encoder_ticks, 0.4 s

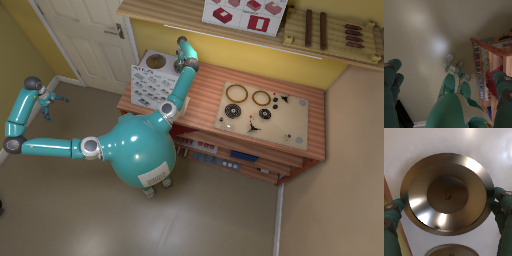R joints 101 81 -115 56 -57 73 35, 496 -581 973, 3 1 -100, -66 75 -1, 126, tips 0 -73 146, 12 69 147, -12 70 147. L joints 113 91 -70 108 -60 109 -14, 358 320 1198, 0 0 -100, 47 -88 0, 126, tips 0 75 145, 12 -74 147, -12 -74 147. Torso joints 481. Base. Camera -612 35 2313, 38 -26 -89, -51 -86 3
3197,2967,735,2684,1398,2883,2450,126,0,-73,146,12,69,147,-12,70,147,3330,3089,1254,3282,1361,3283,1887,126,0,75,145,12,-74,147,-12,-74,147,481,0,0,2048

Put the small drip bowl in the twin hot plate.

3186,2968,735,2692,1397,2868,2454,111,0,-59,150,12,52,151,-12,64,149,3330,3089,1254,3282,1361,3283,1887,126,0,75,145,12,-74,147,-12,-74,147,481,0,0,2048
